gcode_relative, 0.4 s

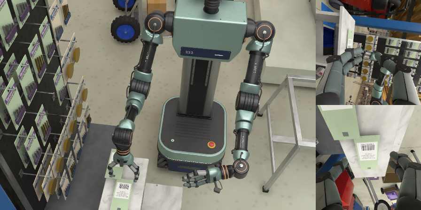R 616 -312 278, 26 0 -97, 1 100 0, 95, tips 0 -57 145, 12 56 147, -12 56 147. L 649 -30 369, 28 -95 -14, 10 -12 99, 28, tips 0 23 145, 12 -22 147, -12 -22 147. Camera 1422 -76 1741, -65 -7 -76, -13 99 2

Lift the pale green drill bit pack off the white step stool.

T1 G91 G1 X7.0 Y-1.2 Z-19.2 A0.0 B0.0 C0.0 S95.8
T2 G91 G1 X0.0 Y0.0 Z0.0 A0.0 B0.0 C0.0 S27.8
